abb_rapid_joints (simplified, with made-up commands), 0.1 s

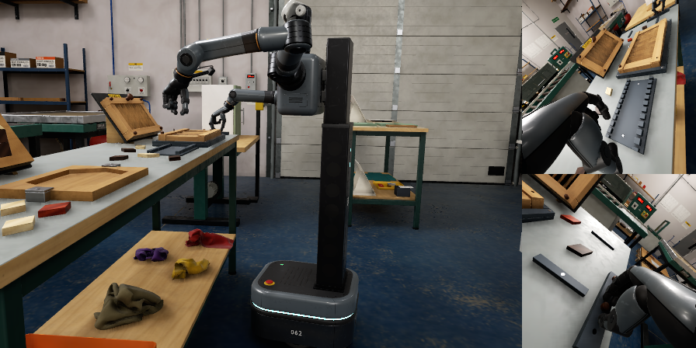R joints 24 68 -19 83 73 -56 -4, 631 -490 884, 0 0 -100, 98 19 0, 23, tips 17 27 123, 25 66 124, 6 66 124, -13 40 67. L joints 91 136 -99 123 123 -50 -36, 400 478 996, 0 0 -100, -87 50 0, 26, tips 17 -17 108, 27 -75 109, 6 -43 74, -13 -41 66. Torso joints 618. Base. Camera -316 1897 1051, 27 -95 -17, -96 -28 2
T_ROB_R: MoveAbsJ [24.4,68.2,-19.0,82.6,73.4,-56.0,-4.3], v10, fine, tool0;
T_ROB_R: g_MoveTo 22.6;
T_ROB_R: Set_thumb [16.7,27.1,123.3];
T_ROB_R: Set_index [25.3,66.1,124.5];
T_ROB_R: Set_middle [5.6,66.4,124.2];
T_ROB_R: Set_ring [-13.1,39.9,66.9];
T_ROB_L: MoveAbsJ [90.8,135.7,-99.4,123.4,123.1,-49.8,-36.1], v10, fine, tool0;
T_ROB_L: g_MoveTo 25.7;
T_ROB_L: Set_thumb [17.0,-17.3,108.1];
T_ROB_L: Set_index [26.6,-75.4,109.4];
T_ROB_L: Set_middle [5.6,-43.5,74.4];
T_ROB_L: Set_ring [-13.2,-40.7,66.1];
Set_torso [617.8];
Set_base [0.0,0.0,0.0];

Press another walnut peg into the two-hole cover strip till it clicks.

T_ROB_R: MoveAbsJ [24.8,67.9,-19.3,82.3,73.1,-56.0,-4.2], v20, fine, tool0;
T_ROB_R: g_MoveTo 18.3;
T_ROB_R: Set_thumb [16.7,31.1,123.3];
T_ROB_R: Set_index [25.3,62.1,124.5];
T_ROB_R: Set_middle [5.6,62.4,124.2];
T_ROB_R: Set_ring [-13.2,39.9,67.2];
T_ROB_L: MoveAbsJ [90.8,135.6,-99.3,123.4,123.1,-49.8,-36.1], v10, fine, tool0;
T_ROB_L: g_MoveTo 25.6;
T_ROB_L: Set_thumb [17.4,-16.6,108.1];
T_ROB_L: Set_index [26.9,-75.4,109.3];
T_ROB_L: Set_middle [5.6,-43.4,74.4];
T_ROB_L: Set_ring [-13.3,-40.8,65.7];
